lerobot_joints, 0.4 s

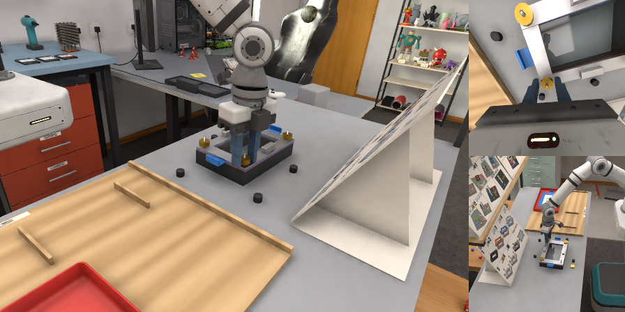R joints -26 49 85 0 46 -135, 616 270 58, 0 0 -100, 33 95 0, 32. Torso joints 569. Base. Camera 881 -238 369, -44 77 -47, 85 52 6
{"j1.pos": -25.9, "j2.pos": 49.0, "j3.pos": 85.3, "j4.pos": 0.1, "j5.pos": 45.6, "j6.pos": -135.1, "grip.pos": 29, "t1.pos": 568.9, "forward.pos": 0.0, "left.pos": 0.0, "turn_left.pos": 0.0}

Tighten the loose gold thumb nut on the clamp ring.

{"j1.pos": -25.9, "j2.pos": 49.1, "j3.pos": 85.3, "j4.pos": 0.1, "j5.pos": 45.7, "j6.pos": -146.7, "grip.pos": 12, "t1.pos": 568.9, "forward.pos": 0.1, "left.pos": 0.0, "turn_left.pos": 0.0}
